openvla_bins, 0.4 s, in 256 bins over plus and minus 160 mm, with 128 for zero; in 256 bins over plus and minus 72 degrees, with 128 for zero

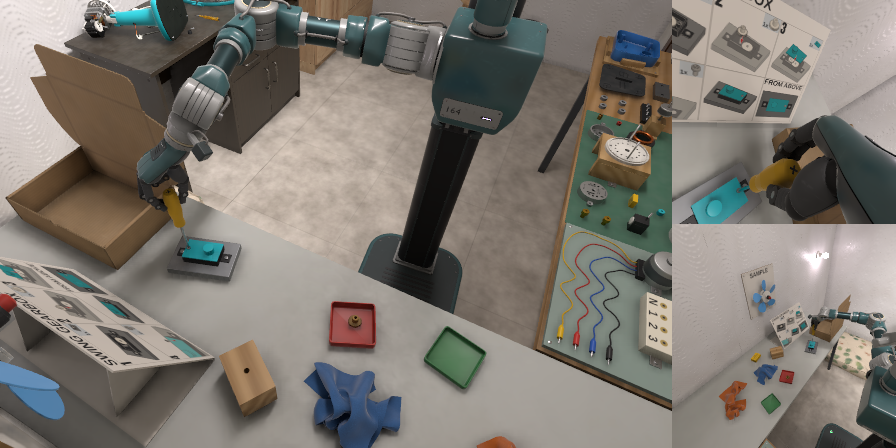R -341 -48 878, -1 66 75, -92 28 -26, 22, tips 16 27 124, 23 63 125, 7 64 125, -10 43 56, -22 42 51. Base. Camera 1645, 5 -65 -76

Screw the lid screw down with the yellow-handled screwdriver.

128 127 129 124 182 192 18 128 128 128 128 128 128 128 128 128 128 128 128 128 128 128 128 128 128
